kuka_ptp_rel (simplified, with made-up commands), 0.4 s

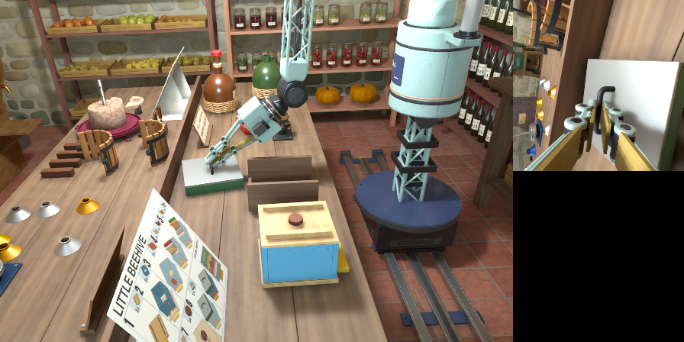R joints -36 70 105 27 -48 -93, 872 480 72, 79 16 -60, -59 -12 -80, 8. Torso joints 218. Base. Camera 717 1647 706, 1 -86 -50, -100 1 -4

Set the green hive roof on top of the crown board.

PTP_REL {A1 -0.73, A2 -4.79, A3 2.54, A4 1.77, A5 1.93, A6 -1.55}
GRIP(0.0)
